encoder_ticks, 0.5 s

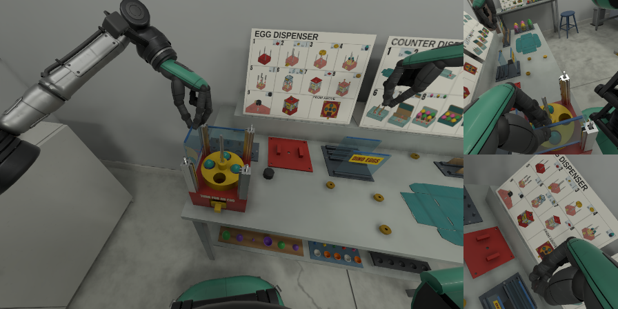R joints 114 94 -87 104 97 -73 -4, 459 -439 1087, -1 1 -100, 96 26 0, 0, tips 15 43 124, 24 51 126, 7 51 125, -10 41 60, -22 41 55. L joints 85 25 -60 73 116 -100 -37, 463 44 1051, -41 4 -91, 14 99 -2, 0, tips 15 -39 124, 23 -51 125, 6 -53 124, -10 -43 56, -22 -42 51. Torso joints 248. Base. Head -6 41. Camera 135 -9 1298, 66 -8 -75, -11 -99 1
3344,3114,1058,3235,3152,1219,2006,0,15,43,124,24,51,126,7,51,125,-10,41,60,-22,41,55,3012,2335,1360,2875,3368,908,1627,0,15,-39,124,23,-51,125,6,-53,124,-10,-43,56,-22,-42,51,248,0,0,2048,1979,2519

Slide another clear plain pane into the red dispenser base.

3344,3114,1057,3234,3153,1219,2006,0,15,45,123,24,49,125,7,51,125,-10,41,60,-22,41,55,2937,2400,1367,2999,3296,1013,1571,0,19,-57,117,20,-39,120,5,-46,120,-10,-42,56,-21,-41,52,248,0,0,2048,1980,2519
